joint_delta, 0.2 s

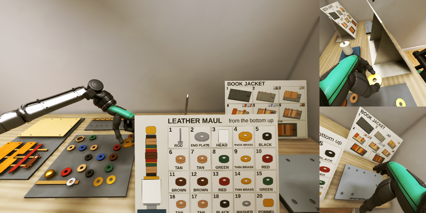R joints 88 110 -55 128 -92 78 -144, 379 -425 251, 0 0 -100, 97 -26 0, 96, tips 15 -12 123, 21 106 124, 4 106 125, -13 107 122, -28 104 102. L joints 94 48 -84 79 130 -83 -38, 488 153 133, -46 -10 -88, -24 97 1, 15, tips 15 -26 124, 16 -66 125, 7 -45 63, -10 -42 56, -22 -42 51. Torso joints 228. Base. Camera 158 6 465, 87 6 -49, 7 -100 -1

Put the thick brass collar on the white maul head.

R500500500500500499499500 L528478511497486552609485t502479494i502519493m500500500r500499500l500500500 B500500500
